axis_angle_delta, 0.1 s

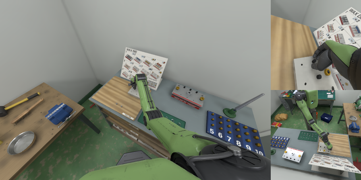R 677 -85 51, 0 0 -100, 98 18 0, 21, tips 15 28 124, 24 65 125, 6 65 125, -10 40 66. Base. Camera 126 -12 675, 63 -10 -77, -15 -99 0

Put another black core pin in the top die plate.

position: 0.0 0.0 0.0; rotation: 0.80 0.21 0.57 0.1; gripper: 1.6; thumb: 0.0 0.6 0.0; index: 0.0 -0.4 0.0; middle: 0.0 -0.4 0.0; ring: 0.0 0.0 -0.1
